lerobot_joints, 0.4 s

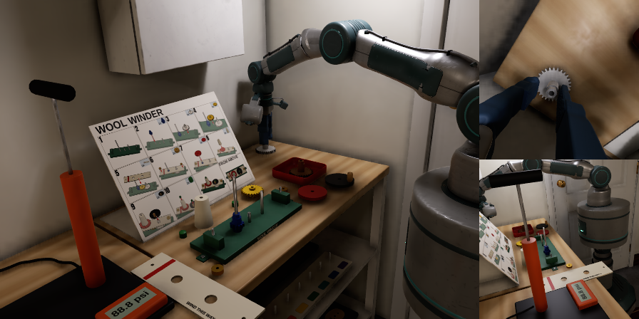R joints 11 69 45 0 66 -37, 774 -145 44, 1 0 -100, -44 90 0, 36. Torso joints 150. Base. Camera -129 870 517, 66 -65 -37, -71 -70 -6
{"j1.pos": 11.1, "j2.pos": 68.6, "j3.pos": 44.6, "j4.pos": 0.1, "j5.pos": 66.3, "j6.pos": -37.2, "grip.pos": 40, "t1.pos": 150.3, "forward.pos": 0.0, "left.pos": 0.0, "turn_left.pos": 0.0}

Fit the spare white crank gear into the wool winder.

{"j1.pos": 11.1, "j2.pos": 71.1, "j3.pos": 43.2, "j4.pos": 0.2, "j5.pos": 65.1, "j6.pos": -37.6, "grip.pos": 40, "t1.pos": 150.3, "forward.pos": 0.2, "left.pos": 0.0, "turn_left.pos": 0.0}
